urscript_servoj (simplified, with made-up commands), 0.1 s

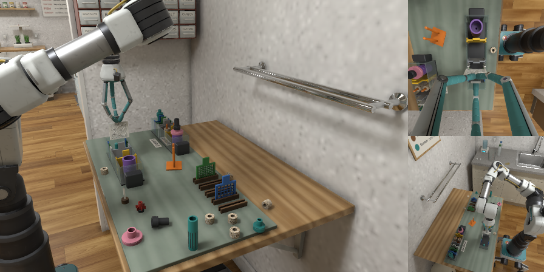R joints 122 9 -101 103 -66 79 119, 373 119 967, 0 -1 -100, -87 50 0, 2, tips 0 -6 198, 4 2 199, -11 6 199. Torso joints 269. Base. Camera 186 -972 1332, 41 83 -38, 90 -44 0
servoj([2.1313, 0.1528, -1.7662, 1.8013, -1.1593, 1.3706, 2.0848])
rq_move(252)
set_thumb([0.000, -0.006, 0.198])
set_index([0.004, 0.002, 0.199])
set_middle([-0.011, 0.006, 0.199])
set_torso([0.269])
set_base([0.000, 0.000, 0.0000])

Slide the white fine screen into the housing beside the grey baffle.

servoj([2.1151, 0.1483, -1.7798, 1.8118, -1.1796, 1.3485, 2.0958])
rq_move(255)
set_thumb([0.000, 0.001, 0.196])
set_index([-0.006, -0.004, 0.194])
set_middle([0.001, 0.000, 0.194])
set_base([0.000, 0.000, 0.0003])
